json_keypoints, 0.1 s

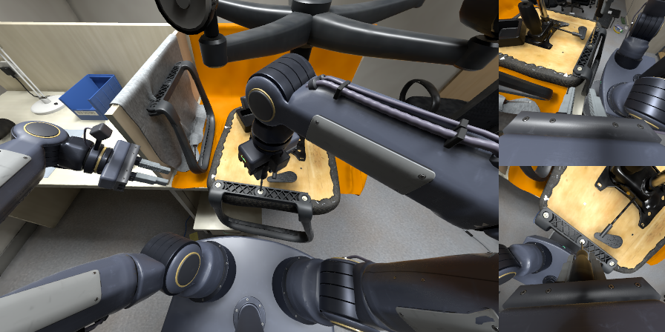R 272 11 232, 11 4 -99, 66 -75 5, 27. L 244 276 190, 20 -74 -65, -97 -26 0, 26. Base. Head 9 54. Camera 42 12 571, 57 9 -81, 15 -99 0
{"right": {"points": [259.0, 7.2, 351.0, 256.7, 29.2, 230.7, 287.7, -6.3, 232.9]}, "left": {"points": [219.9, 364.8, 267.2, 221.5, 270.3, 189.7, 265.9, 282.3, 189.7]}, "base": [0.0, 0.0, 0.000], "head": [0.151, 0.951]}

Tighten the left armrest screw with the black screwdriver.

{"right": {"points": [258.8, 9.2, 351.7, 261.6, 15.8, 231.5, 280.3, 9.1, 233.2]}, "left": {"points": [220.0, 364.6, 267.3, 221.5, 270.2, 189.8, 266.0, 282.1, 189.7]}, "base": [0.1, 0.0, 0.000], "head": [0.149, 0.951]}
